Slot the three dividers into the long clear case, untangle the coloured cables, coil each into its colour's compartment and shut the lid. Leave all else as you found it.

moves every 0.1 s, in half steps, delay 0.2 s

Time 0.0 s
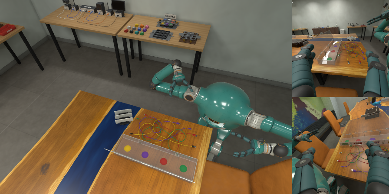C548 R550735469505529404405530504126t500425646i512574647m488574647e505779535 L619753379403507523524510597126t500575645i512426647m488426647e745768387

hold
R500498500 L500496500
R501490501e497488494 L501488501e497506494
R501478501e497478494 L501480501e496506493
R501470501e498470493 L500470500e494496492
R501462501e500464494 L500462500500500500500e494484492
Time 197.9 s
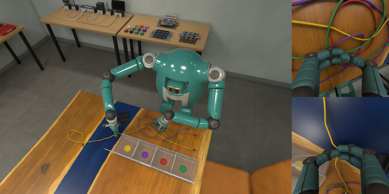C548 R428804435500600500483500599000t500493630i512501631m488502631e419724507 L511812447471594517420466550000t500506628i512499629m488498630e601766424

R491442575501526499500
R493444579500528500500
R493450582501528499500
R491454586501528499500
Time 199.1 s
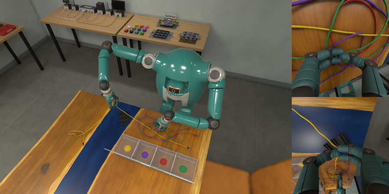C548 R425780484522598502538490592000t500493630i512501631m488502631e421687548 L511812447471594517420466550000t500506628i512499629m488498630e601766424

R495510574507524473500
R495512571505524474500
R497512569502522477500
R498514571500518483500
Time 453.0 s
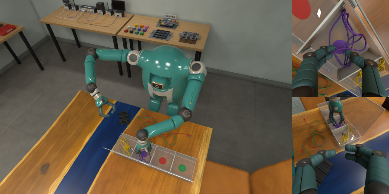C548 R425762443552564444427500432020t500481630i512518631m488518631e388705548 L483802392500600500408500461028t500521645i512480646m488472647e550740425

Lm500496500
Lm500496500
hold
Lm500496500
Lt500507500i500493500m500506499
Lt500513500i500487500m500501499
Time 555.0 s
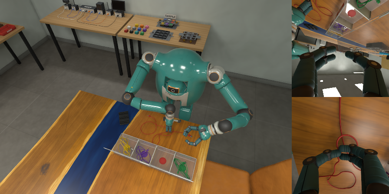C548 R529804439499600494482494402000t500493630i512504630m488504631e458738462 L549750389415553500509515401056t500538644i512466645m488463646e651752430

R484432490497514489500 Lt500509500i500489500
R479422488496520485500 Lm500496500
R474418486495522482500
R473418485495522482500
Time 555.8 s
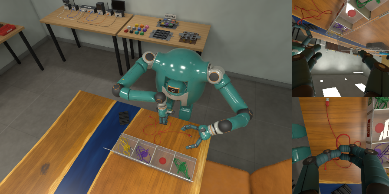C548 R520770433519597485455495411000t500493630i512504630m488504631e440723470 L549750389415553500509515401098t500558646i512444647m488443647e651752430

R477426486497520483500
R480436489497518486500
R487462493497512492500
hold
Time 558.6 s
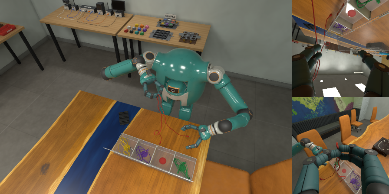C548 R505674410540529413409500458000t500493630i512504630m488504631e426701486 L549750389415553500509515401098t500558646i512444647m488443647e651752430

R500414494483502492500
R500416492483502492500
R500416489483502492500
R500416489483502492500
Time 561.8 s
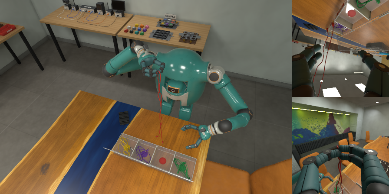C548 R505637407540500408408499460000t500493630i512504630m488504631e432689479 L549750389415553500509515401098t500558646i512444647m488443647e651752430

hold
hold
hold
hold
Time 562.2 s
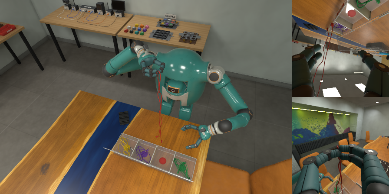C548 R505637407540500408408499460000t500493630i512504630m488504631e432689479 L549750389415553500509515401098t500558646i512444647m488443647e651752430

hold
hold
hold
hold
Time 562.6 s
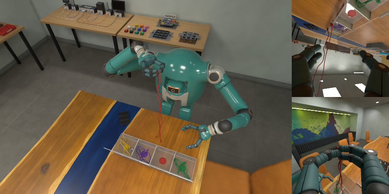C548 R505637407540500408408499460000t500493630i512504630m488504631e432689479 L549750389415553500509515401098t500558646i512444647m488443647e651752430

hold
hold
hold
hold
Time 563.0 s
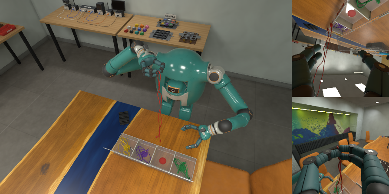C548 R505637407540500408408499460000t500493630i512504630m488504631e432689479 L549750389415553500509515401098t500558646i512444647m488443647e651752430

hold
hold
hold
hold
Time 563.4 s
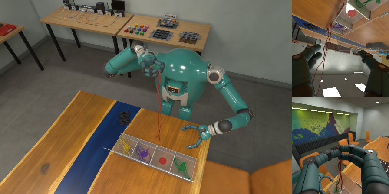C548 R505637407540500408408499460000t500493630i512504630m488504631e432689479 L549750389415553500509515401098t500558646i512444647m488443647e651752430

hold
R498490493 L497492500514494505500
R498480487499500499500 L497484500531488511500
R498476484496500499500 L494476500547480518500
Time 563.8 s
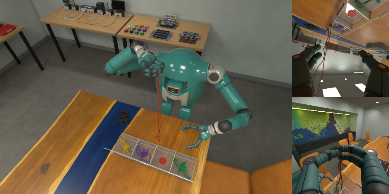C548 R505636407539500408408499461000t500493630i512504630m488504631e433689479 L548749389414551501510519402098t500558646i512444647m488443647e651752430

R495474482496500499500 L493470499560474522500
R494472480496500499500 L492466500564472523500
R495470482494500497500 L490466502565472524500
R495472482 L487468502568474524500
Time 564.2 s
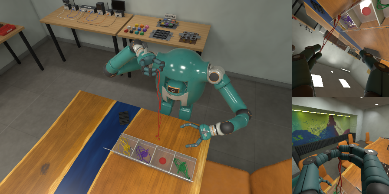C548 R504630403540497408408499460000t500493630i512504630m488504631e435687477 L547743389407537503521559422098t500558646i512444647m488443647e650755432

R495472482497500497500 L484470499570478523500
R495470482494500497500 L482472499570482520500e486516503
R495472482 L479474496571488519500
R495474482496502499500 L476472496574490519500
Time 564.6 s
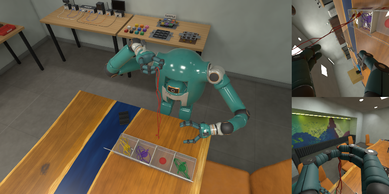C548 R503623399540493408408500460000t500493630i512504630m488504631e438685475 L543735389402520501518592466098t500558646i512444647m488443647e649758434

R495472482494500497500 L475474498574490519500
R495472482 L472478498572492517500
R495472482496500499500 L469480498574494516500
R495470482494500497500 L466480498575496512500
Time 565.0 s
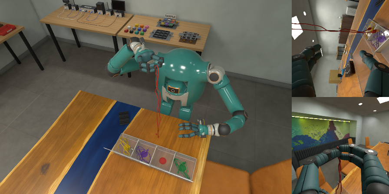C548 R502617395539490409408500460000t500493630i512504630m488504631e440682473 L537729388400505501505597522098t500558646i512443647m488443647e646759432

R494472480 L465480499576500507500e505460472
R494472483496502499500 L463482501572504506500e532410456
R497472483494500497500 L465484499572502506500e536386451
R495476482496500499500 L470490493571500505500e519402460
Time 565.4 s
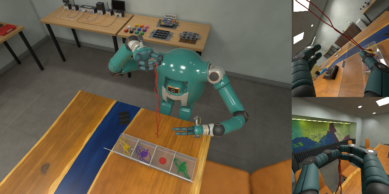C548 R501611391539487409408499461000t500493630i512504630m488504631e444679471 L529725388400497502500570571098t500558646i512443647m488443647e647749426

R494474483496500499500 L472490495564500506500e502428469
R496478487 L479492499544500504500e495456482
R498486490499500499500 L489494500527502501500e496478490
L494496500513502501500e497490494
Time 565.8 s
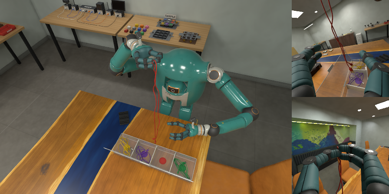C548 R500606387539484409408499460000t500493630i512504630m488504631e447677469 L523723387400494500498531595098t500558646i512443647m488443647e649733419

hold
L500498500
hold
hold
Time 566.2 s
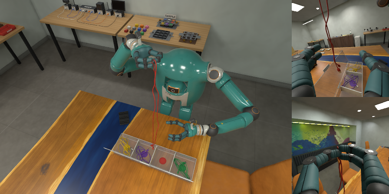C548 R500605387539483409408499460000t500493630i512504630m488504631e447677469 L523722387400493500498526597098t500558646i512443647m488443647e649732418

hold
hold
hold
hold
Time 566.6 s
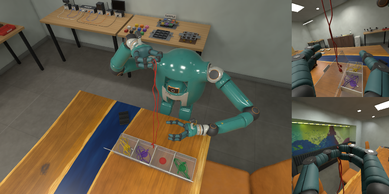C548 R500605387539483409408499460000t500493630i512504630m488504631e447677469 L523722387400493500498526597098t500558646i512443647m488443647e649732418

hold
hold
hold
hold
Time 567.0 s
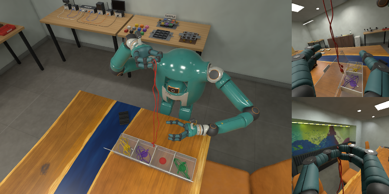C548 R500605387539483409408499460000t500493630i512504630m488504631e447677469 L523722387400493500498526597098t500558646i512443647m488443647e649732418

hold
hold
hold
hold
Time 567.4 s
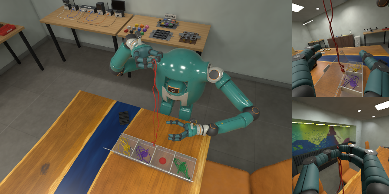C548 R500605387539483409408499460000t500493630i512504630m488504631e447677469 L523722387400493500498526597098t500558646i512443647m488443647e649732418

hold
hold
hold
hold
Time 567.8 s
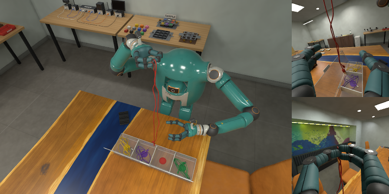C548 R500605387539483409408499460000t500493630i512504630m488504631e447677469 L523722387400493500498526597098t500558646i512443647m488443647e649732418

hold
hold
hold
hold
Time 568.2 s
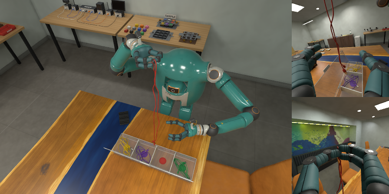C548 R500605387539483409408499460000t500493630i512504630m488504631e447677469 L523722387400493500498526597098t500558646i512443647m488443647e649732418

hold
hold
hold
hold
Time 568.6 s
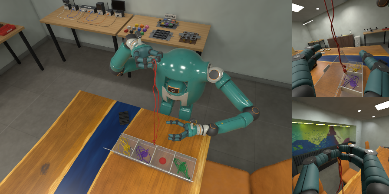C548 R500605387539483409408499460000t500493630i512504630m488504631e447677469 L523722387400493500498526597098t500558646i512443647m488443647e649732418

hold
hold
hold
hold
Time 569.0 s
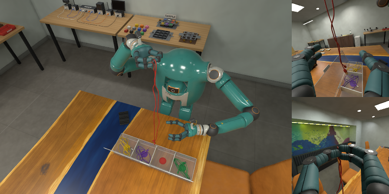C548 R500605387539483409408499460000t500493630i512504630m488504631e447677469 L523722387400493500498526597098t500558646i512443647m488443647e649732418

hold
L479498496
L455496492e463488475
L440496490e453482468
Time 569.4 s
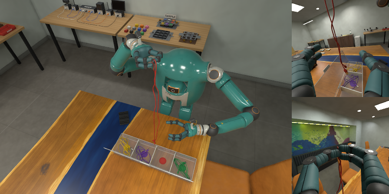C548 R500605387539483409408499460000t500493630i512504630m488504631e447677469 L521722387400493500498526597098t500558646i512443647m488443647e647732417

L438496490e449480467
L440498492e450484471
L445494497e453486477
L453496499e460488484
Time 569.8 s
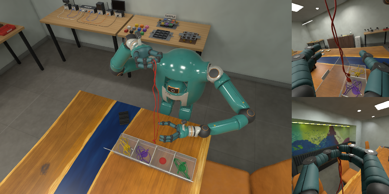C548 R500605386539483409408500461000t500493630i512504630m488504631e447677469 L508721385400493500499526597098t500558646i512443647m488443647e636728410

L463498501497498500500e469490486
R500506497 L482498499477496500500e484496493
R501510496 L494500500456496499500
R504506499 L500498500445496499500
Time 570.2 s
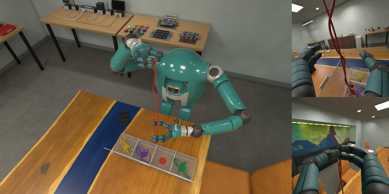C548 R500605386539483409408500461000t500493630i512504630m488504631e447677469 L500721385400493500497533594098t500558646i512443647m488443647e630726407

R503508500 L501500501443496501500
R501508499504500501500 L500500500442496499500
R501508496510500504500 L500500500439496499500
R503506497511498505500 L500500500436496500500
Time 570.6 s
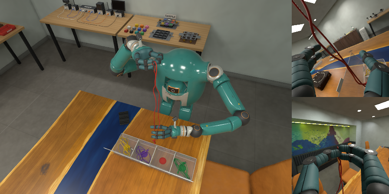C548 R500607386539485409408500460000t500493630i512504630m488504631e447678469 L500721385400493499495569572098t500558646i512443647m488443647e629728408

R504508499511498505500 L500502500436496500500
R503510497513500507500 L500500500431496500500
R503514497513498507500 L500502500426494501500
R503520497511498505500 L501500499424494501500
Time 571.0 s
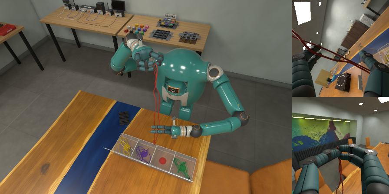C548 R501609385540495409408499460000t500493630i512504630m488504631e449674469 L500721385400493500494596529098t500558646i512443647m488443647e629731408

R503528497511500505500 L500500500419494500500e493526507
R501534499511500505500 L500500500417494500500
R503542497511498505500 L500500500414494500500
R501550496511498505500 L500500500408492500500
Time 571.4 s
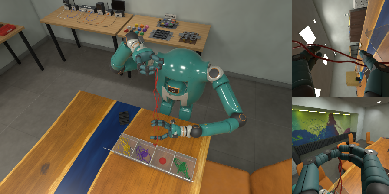C548 R502615385541504409409499459000t500493630i512504630m488504631e448674469 L500721385400493500493594468098t500558646i512443647m488443647e627737410

R501554496511498505500 L500500500405492500500
R501558499511498505500 L500500500402494500500
R501562499513498507500 L500500500400494500500
R501564499513498507500 L500500500398492499500
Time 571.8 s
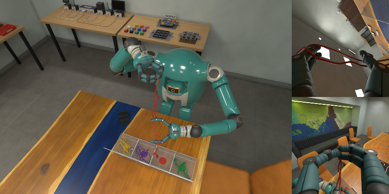C548 R502627384542514410409499458000t500493630i512504630m488504631e446678470 L500721385400492500496550413098t500558646i512444647m488443647e625744412

R501566499511498505500 L500500500398492499500e482534513
R501568490511500505500 L500500500397492500500
R500566480511500505500 L499502499398492502500
R502562466511498505500 L500498500398494502500i500499500
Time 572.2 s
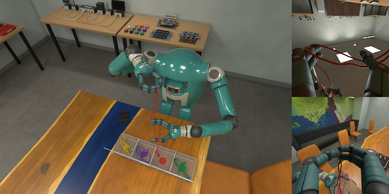C548 R502642383542524412410499457000t500493630i512504630m488504631e443684470 L500721385400493500502474403098t500558646i512444647m488443647e621751415

R501562453511498505500 L500500500400494500500
R501558442511498505500 L500500500401492499500
R503554436511498505500 L500500500404492499500t500500499
R503556433511498505500 L500500500407494501500
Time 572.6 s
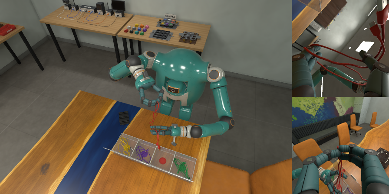C548 R502656373542533415410499455000t500493630i512504630m488504631e445688466 L500721385400493501505414449098t500558646i512443647m488443647e618755417

R502562435511500505500 L500500500410494501500
R501574442511500505500 L500500500414494500500
R501588453511500505500 L500500500417494500500
R500598469511500505500e511544486 L499500501419494500500
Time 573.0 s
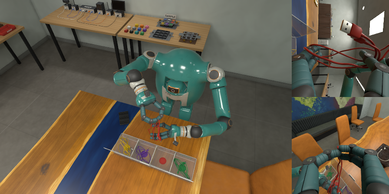C548 R503671360541542419411499454000t500493630i512504630m488504631e452691460 L500721384400493500507401515097t500558645i512443647m488443647e616758418

R500598483511500505500 L500500500422494500500
R501590496511498505500 L500498500428496500500t500500501
R500586503511498505500 L500502500434496500500
R500572508511500505500 L499500501435496501500t500501501
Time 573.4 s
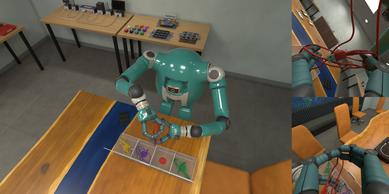C548 R503692355540551424411500454000t500493630i512504630m488504631e453700458 L500721384400494500505426567097t500558645i512443647m488443647e614759420

R499558513511500505500 L500500503436496500500t500501500
R500546514511498505500 L501500501439494499500
R502536513511498505500 L500500500442496499500
R503526511 L500500500443496501500t500502500
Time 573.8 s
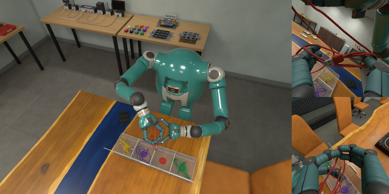C548 R503706358538559429412500453000t500493630i512504630m488504631e451705459 L500721385400494500502466594097t500557646i512443647m488443647e613760420

R502516510 L500500500449496501500t500502499
R499508507501500501500 L500500500469498500500t500502499
Lt500502499
hold
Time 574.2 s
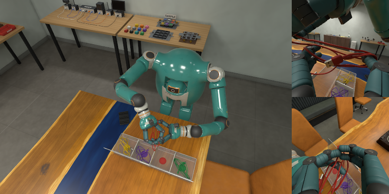C548 R503710360537562431412500453000t500493630i512504630m488504631e450706460 L500721384400493500500500600097t500558646i512443647m488443647e613760421

hold
hold
hold
hold
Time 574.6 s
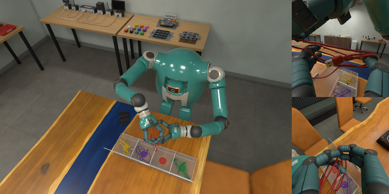C548 R503710360537562431412500453000t500493630i512504630m488504631e450706460 L500721384400493500500500600098t500558645i512443647m488443647e613760421

R501498499
hold
hold
Lt500501500
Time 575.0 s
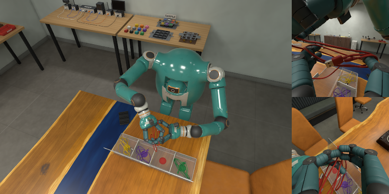C548 R503710360537562431412500453000t500493630i512504630m488504631e450706460 L500721384400493500500500600098t500558645i512443647m488443647e613760421

hold
hold
hold
hold
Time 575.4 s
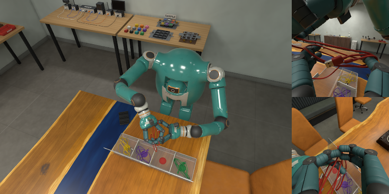C548 R503710360537562431412500453000t500493630i512504630m488504631e450706460 L500721384400493500500500600098t500558645i512443647m488443647e613760421

hold
Lt500501500
Li500501500
hold
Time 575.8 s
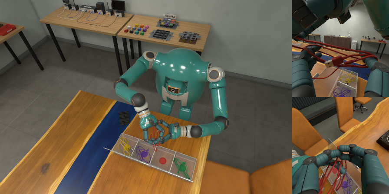C548 R503710360537562431412500453000t500493630i512504630m488504631e450706460 L500721384400493500500500600098t500558645i512443647m488443647e613760421

hold
Li500499500
Li500499500
hold
